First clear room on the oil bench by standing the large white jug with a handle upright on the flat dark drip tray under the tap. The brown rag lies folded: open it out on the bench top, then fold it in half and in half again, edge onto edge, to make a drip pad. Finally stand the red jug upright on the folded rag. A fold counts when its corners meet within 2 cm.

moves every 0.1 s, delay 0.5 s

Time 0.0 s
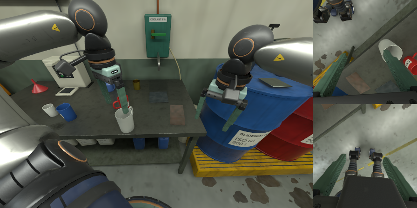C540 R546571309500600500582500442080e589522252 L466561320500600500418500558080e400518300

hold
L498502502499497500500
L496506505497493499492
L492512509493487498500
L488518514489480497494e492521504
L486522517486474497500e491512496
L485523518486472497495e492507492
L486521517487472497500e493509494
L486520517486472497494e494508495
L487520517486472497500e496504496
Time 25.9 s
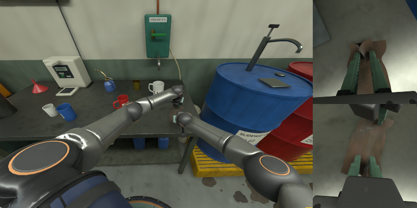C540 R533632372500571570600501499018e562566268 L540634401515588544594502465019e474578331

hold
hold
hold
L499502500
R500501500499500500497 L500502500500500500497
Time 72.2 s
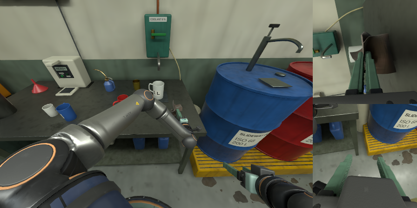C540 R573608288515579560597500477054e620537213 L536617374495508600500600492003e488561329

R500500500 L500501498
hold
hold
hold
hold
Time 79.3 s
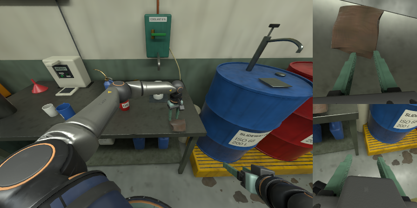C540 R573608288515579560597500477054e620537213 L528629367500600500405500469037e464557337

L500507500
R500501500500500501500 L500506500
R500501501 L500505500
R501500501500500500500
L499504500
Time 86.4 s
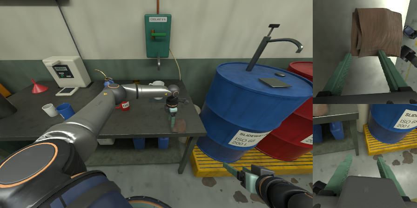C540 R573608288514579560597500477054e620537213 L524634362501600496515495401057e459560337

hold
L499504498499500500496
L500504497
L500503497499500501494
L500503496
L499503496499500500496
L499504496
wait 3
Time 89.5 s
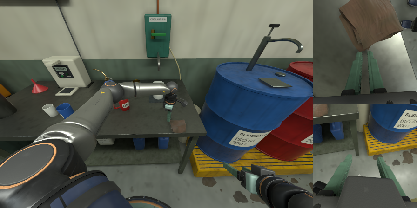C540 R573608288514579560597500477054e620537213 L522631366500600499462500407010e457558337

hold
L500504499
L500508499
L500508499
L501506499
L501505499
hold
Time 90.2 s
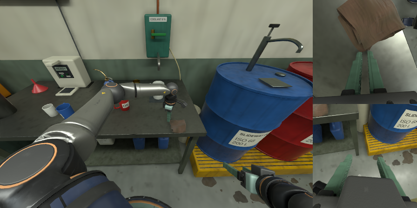C540 R573608288514579560597500477054e620537213 L522632367500600500459500409010e457559337

hold
L499504500
hold
hold
L500504500500500501497
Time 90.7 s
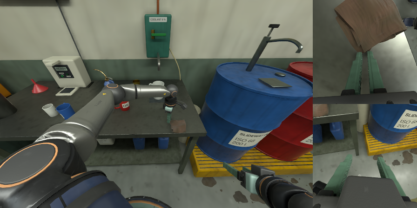C540 R573608288514579560597500477054e620537213 L522634366500600500459500409011e458560337

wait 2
L499503501500500500503
L499503501500500500497
L500503501500500500497
hold
L500503501500500500505
hold
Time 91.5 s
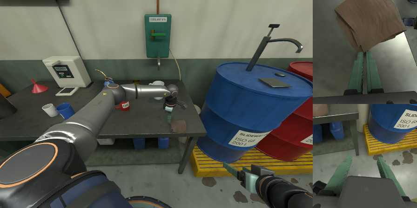C540 R573608288514579560597500477054e620537213 L522634366500600500459500409005e458560337

L499504501500500501495
hold
hold
L499503501500500500500
hold
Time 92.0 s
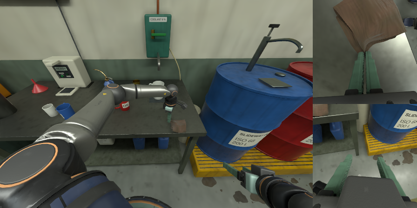C540 R573608288514579560597500477054e620537213 L522634367500600500459500409004e458560337

hold
L499504500
hold
hold
L499501500
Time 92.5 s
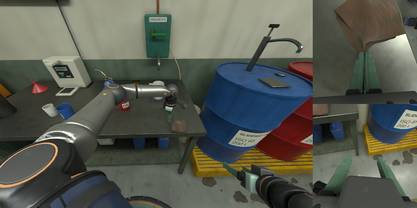C540 R573608288514579560597500477054e620537213 L522634367500600500459500409002e458560337

L499499499500500500510
L500498498
L500496498
L500492499
L499489501500501500500
L499488501500510500500
L500490501500520500500
L502495502500527500500
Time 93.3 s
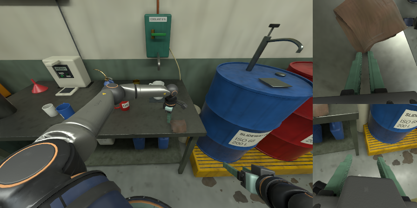C540 R573608288514579560597500477054e620537213 L522634366500600500459500409012e457560337

L504499502500531500500
L504501502501532500500
L503501502501532500500
L503502502501532500500
L503502501500531499500
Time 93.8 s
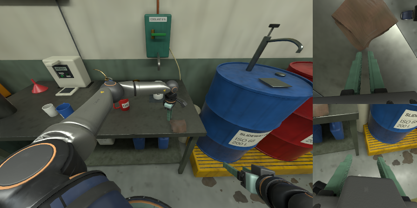C540 R573608288514579560597500477054e620537213 L522628366500600500441500419012e457558338

L503501501500525499500
L502500501501519500500
L501500500501510500500
L500500500
hold
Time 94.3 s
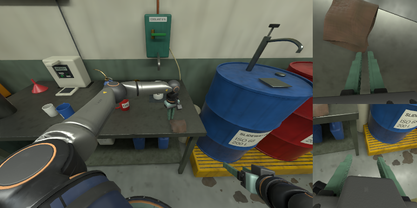C540 R573608288514579560597500477054e620537213 L524629367500600500406500465012e459558337

hold
L500500498499493500504
L500500495499485500510
L500499493500478501500
L500499491500472501506
L500499491499469500500
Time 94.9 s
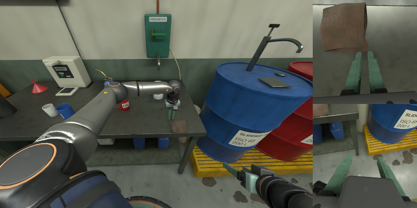C540 R573608288514579560597500477054e620537213 L525629368500600500401500488012e460558337

L500499490499468500506
L500499491499468501500
L500499491499468501506
L500499491500468500500e498496501
L500499491500468500506
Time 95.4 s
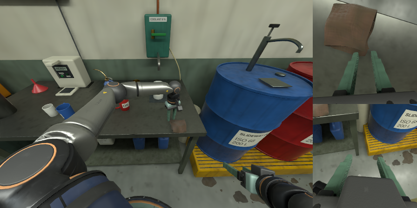C540 R573608288514579560597500477054e620537213 L524629365500600500409500458028e459558337

L500498491499468500500
L500499491499468501507
L500499491499469501500
L500499490500470501504
L500499492500475500500
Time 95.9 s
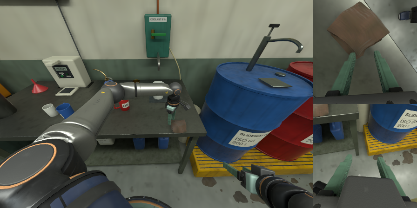C540 R573608288514579560597500477054e620537213 L524628360500600500448500414040e457558337

L500499495500481500500
L500500497499489500500
hold
L500500500500500500500
hold
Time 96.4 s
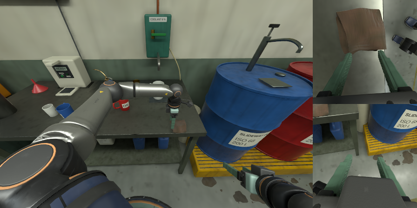C540 R573608288514579560597500477054e620537213 L525628355500600500504500400057e456557338

L500501500500501500503
L500510501
L501519502500501500500
L501519502
L500514501500501500500
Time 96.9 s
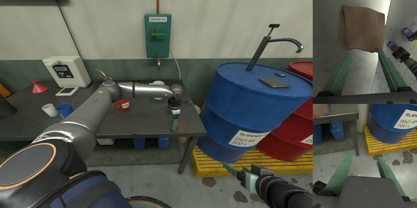C540 R573608288514579560597500477054e620537213 L525628353500600500522500402057e455558337

L500508500
L499506499
hold
L499505500
hold
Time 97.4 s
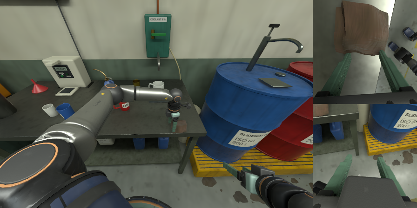C540 R573608288514579560597500477054e620537213 L525634354500600500521500402060e456560337

hold
L499504499502500501500
L499503499507500502500
L500502499507502502500
L501503500504505501500
L501505500499506500500
L500506500494503500500
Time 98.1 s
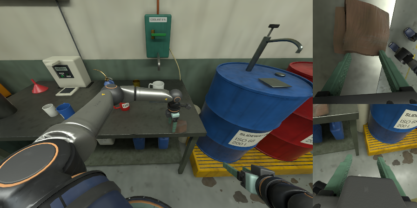C540 R573608288514579560597500477054e620537213 L525634354500600501520501402060e456561337

L500505500492501500500
hold
hold
L499503499500500500500
hold
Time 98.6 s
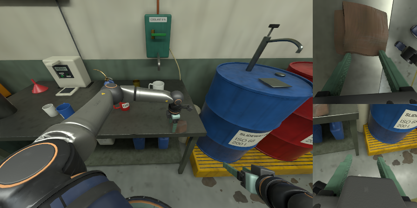C540 R573608288514579560597500477054e620537213 L526634354500600506514506401060e456560337

hold
hold
L499503499500500500495
L499504498
L500504497499500501493
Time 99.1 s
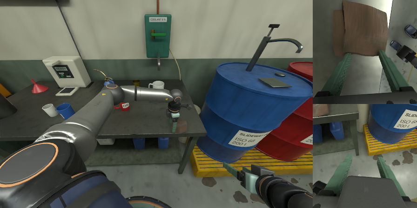C540 R573608288514579560597500477054e620537213 L526634354500600501514500401060e457561337

L500504497
L500504497500500501497
L499504496
L499503496
L499503497499500500500
hold
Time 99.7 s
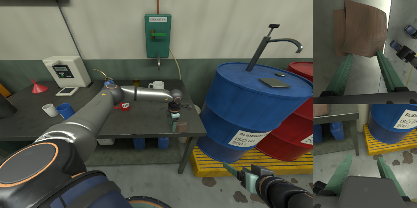C540 R573608288514579560597500477054e620537213 L526634354500600500514500401051e457561337

hold
L499499499
L497494499
L496486503500501500500
L496481508500504500486
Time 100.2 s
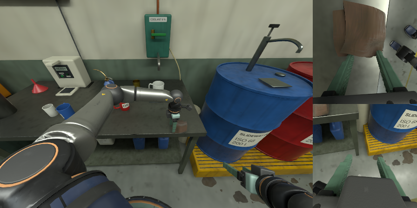C540 R573608288514579560597500477054e620537213 L526634353501600501514501401048e456561337

L496487514500512500500
L495496518500521500477
L496501520500526500500
L497503519501526500488
L498503515501521500500
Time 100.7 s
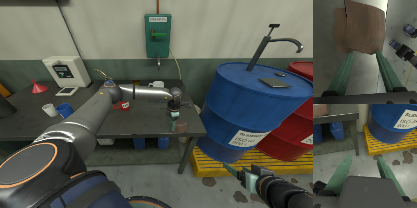C540 R573608288514579560597500477054e620537213 L525630354501600500513500401047e455559337

L498502511500515500500
L499501506500508500500
hold
hold
hold
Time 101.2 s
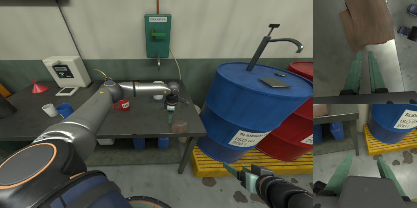C540 R573608288514579560597500477054e620537213 L522629363500600500474500403013e456558337

L500502496500493500507
L500503491499486500520
L499504487499479500500
L500504485499475500517
L500504486499477501500
L500503489499482501500
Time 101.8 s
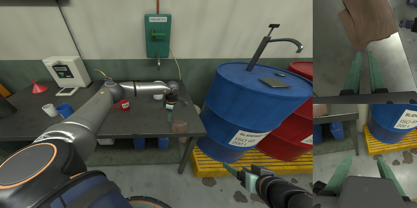C540 R573608288514579560597500477054e620537213 L522629365500600500464500407013e457558337

L500502494499489500500
hold
hold
L502500499503500501504
L503500498506500501500
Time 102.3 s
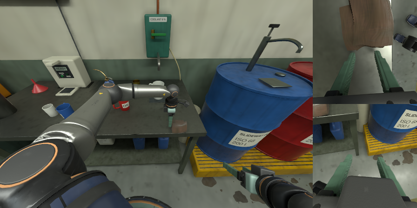C540 R573608288514579560597500477054e620537213 L522631359500600499500499400041e454560337

hold
hold
L500500500
hold
hold
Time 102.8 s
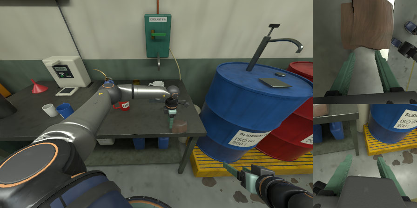C540 R573608288514579560597500477054e620537213 L522632357500600500510500400045e454560337

hold
L500502500
L500506500
L500508500
L500507500
L500505500
L499504500
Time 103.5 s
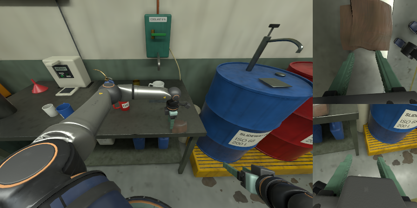C540 R573608288514579560597500477054e620537213 L523631357500600504509504401045e454560337

hold
hold
hold
hold
L499503500501499501503
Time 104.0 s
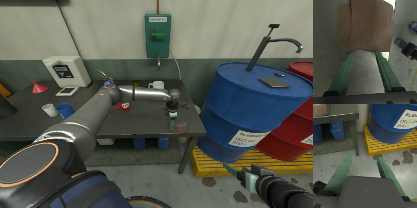C540 R573608288514579560597500477054e620537213 L523634357500600504509504401045e455561337

L499503501500499500500
L499504501498499500500
L499505501497500500500
L500504500496500500500
L500504500496500500500
L500504501497500500500
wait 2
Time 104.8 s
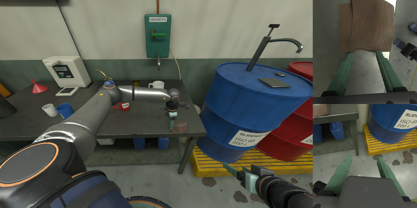C540 R573608288514579560597500477054e620537213 L523634357500600502511502401048e454561337

hold
hold
L499504500501500500500
L499504499502500500503
hold
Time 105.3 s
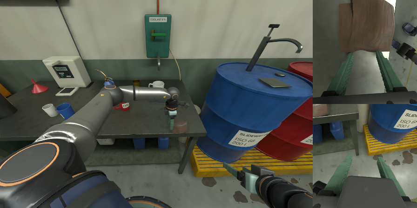C540 R573608288514579560597500477054e620537213 L523634357501600497510496401048e455562337

L499503498500500501507
L499503497
L500504497500499501504
L500504497
L499503497500500501503
L499504497
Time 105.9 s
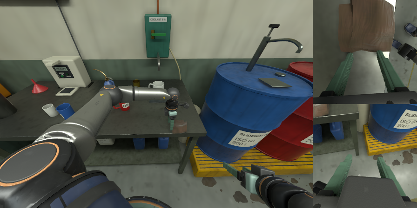C540 R573608288514579560597500477054e620537213 L523634357502600499510498401051e455561337

hold
hold
hold
L499503499499500500500
L499504498499500500505
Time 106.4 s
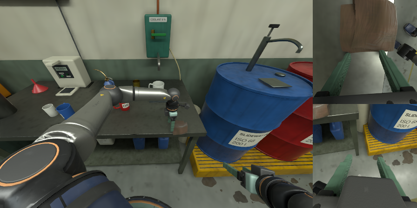C540 R573608288514579560597500477054e620537213 L523634356501600498511498401061e455561337

L499504498
L499504497500500501509
L499504497
hold
hold
hold
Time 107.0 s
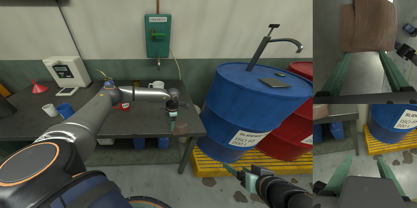C540 R573608288514579560597500477054e620537213 L523634355501600498511498401061e454562337

L498503500
L498503502499500500500
L496504505
L494504508
L493504510
L492504512
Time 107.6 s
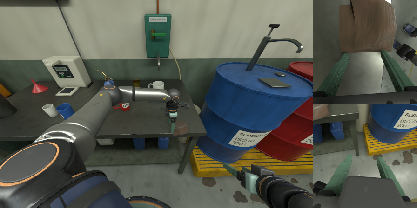C540 R573608288514579560597500477054e620537213 L524634355501600498511498401070e454562337

L492504512
L492504512
L492504511
L493504508
L495504505
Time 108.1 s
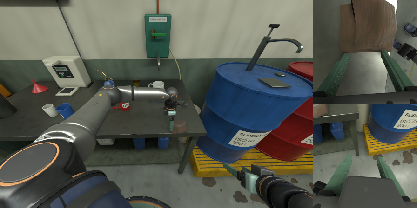C540 R573608288514579560597500477054e620537213 L522634358502600498511498401070e453562337

hold
L498504501
hold
hold
L498504500500500500503
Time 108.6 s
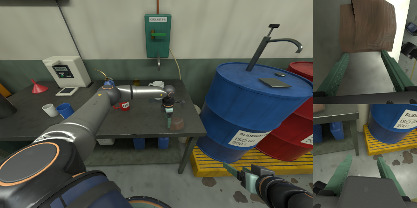C540 R573608288514579560597500477054e620537213 L519634363502600498511498401070e453561337

L499504499
L499504498500500501504
hold
L499504498
hold
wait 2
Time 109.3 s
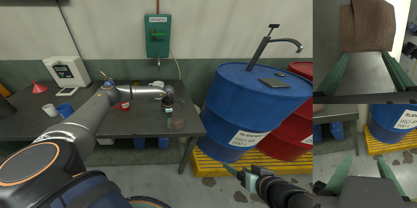C540 R573608288514579560597500477054e620537213 L519634364502600498511498401072e452562337

L498500499
L498494499499500500495
L501485501500501500500
L506478503501502501490
L513477505501503501500
L516479506501504501497
L513484505501504501500
L509490503
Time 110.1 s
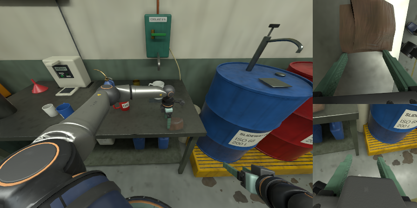C540 R573608288514579560597500477054e620537213 L518633363502600498511498401073e452561337

L504496502
L501499501
hold
hold
L505501499500500500494
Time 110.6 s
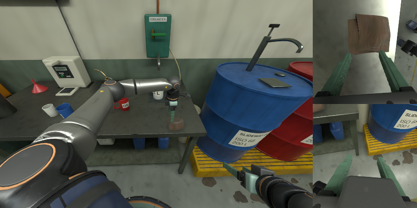C540 R573608288514579560597500477054e620537213 L524622365500600500506500400060e458557338

L511501498500500500477
L520502497
L528503496500500500472
L532505495
L530506496
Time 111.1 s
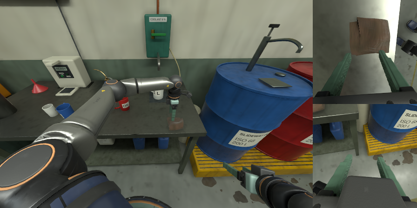C540 R573608288514579560597500477054e620537213 L525621366500600500505500400060e459556338

L519511499
L507516503
L499516506
L496512507
L494509508
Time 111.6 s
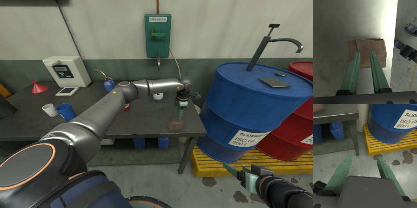C540 R573608288514579560597500476054e620537213 L538623363500600499505499400019e471557336

L493508509
R500500500 L495508507
L497507504
L499504502
hold
